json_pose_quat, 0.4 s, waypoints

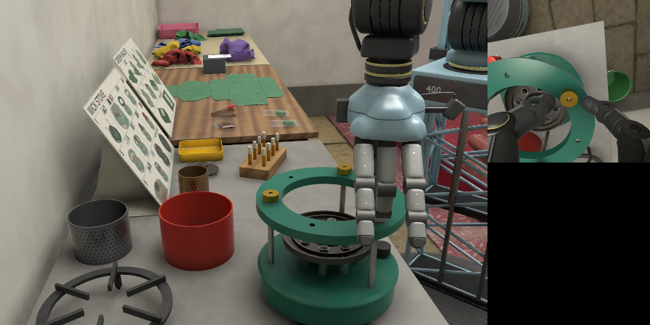R 720 95 211, 0 2 -100, 81 58 1, 35, tips 0 -31 176, 30 124 157, 0 28 178, -30 124 157. Base. Camera 1301 381 540, -66 -64 -39, -68 73 -3
{"arm": {"position": [0.720, 0.095, 0.211], "rotation": [0.002, -0.458, -0.889, -0.008], "gripper": 0.035, "thumb": [0.000, -0.031, 0.176], "index": [0.030, 0.124, 0.157], "middle": [0.000, 0.028, 0.178], "ring": [-0.030, 0.124, 0.157]}, "base": [0.000, 0.000, 0.000]}

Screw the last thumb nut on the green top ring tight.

{"arm": {"position": [0.720, 0.095, 0.210], "rotation": [0.003, -0.097, -0.995, -0.010]}}
